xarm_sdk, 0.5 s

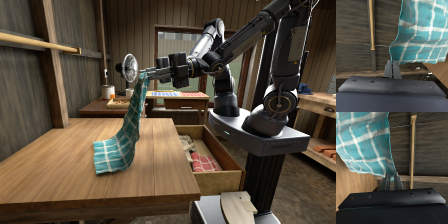R 595 -10 1116, 98 5 -20, 20 3 98, 11. L 583 190 1123, 98 5 -20, -20 -2 -98, 2. Base. Camera 647 709 1156, -22 -93 -28, -97 22 4
right.set_servo_cartesian([595.5, -9.8, 1116.0, 101.4, 0.8, 93.2])
right.set_gripper_position(82)
left.set_servo_cartesian([582.7, 189.7, 1122.6, -101.6, -0.5, -86.8])
left.set_gripper_position(14)
base.move(0.0, 0.0, 0.0)

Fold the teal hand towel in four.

right.set_servo_cartesian([593.6, -50.2, 1137.0, 105.1, 0.7, 100.1])
right.set_gripper_position(45)
left.set_servo_cartesian([557.5, 149.2, 1146.7, -105.1, -0.7, -79.8])
left.set_gripper_position(0)
base.move(0.1, -0.1, 0.0)
